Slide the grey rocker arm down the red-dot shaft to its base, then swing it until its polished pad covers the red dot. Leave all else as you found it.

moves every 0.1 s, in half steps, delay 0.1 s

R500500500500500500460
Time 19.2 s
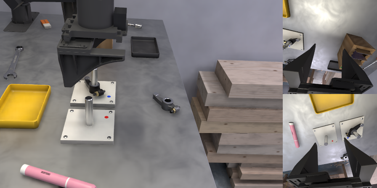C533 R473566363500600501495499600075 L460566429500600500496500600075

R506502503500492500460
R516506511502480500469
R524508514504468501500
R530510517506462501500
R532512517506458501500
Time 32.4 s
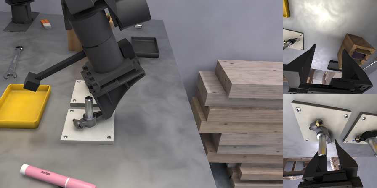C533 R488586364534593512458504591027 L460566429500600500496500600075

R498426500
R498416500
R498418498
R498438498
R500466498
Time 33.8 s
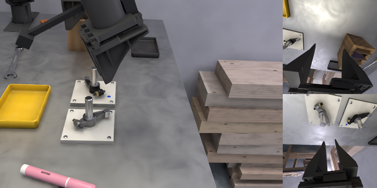C533 R488567364534593512458504591027 L460566429500600500496500600075

done
